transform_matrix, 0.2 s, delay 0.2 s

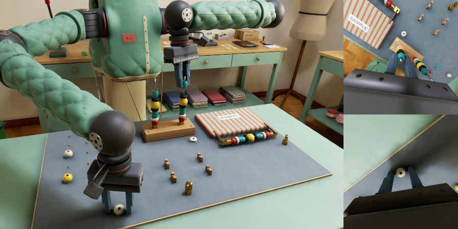R 991 -330 24, 0 0 -100, -48 -88 0, 40. L 727 -32 199, 17 5 -98, 29 -96 0, 21. Camera 1409 -410 500, -79 39 -48, 43 90 4
right matrix: 0.877 -0.480 0.000 0.991 -0.480 -0.877 -0.003 -0.330 0.002 0.003 -1.000 0.024; gripper: 0.040
left matrix: 0.942 0.288 0.172 0.727 0.284 -0.958 0.050 -0.032 0.179 0.002 -0.984 0.199; gripper: 0.021

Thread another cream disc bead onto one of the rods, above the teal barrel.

right matrix: 0.877 -0.480 0.000 0.991 -0.480 -0.877 -0.004 -0.330 0.002 0.003 -1.000 0.022; gripper: 0.022
left matrix: 0.942 0.288 0.170 0.727 0.283 -0.958 0.050 -0.032 0.178 0.001 -0.984 0.177; gripper: 0.035
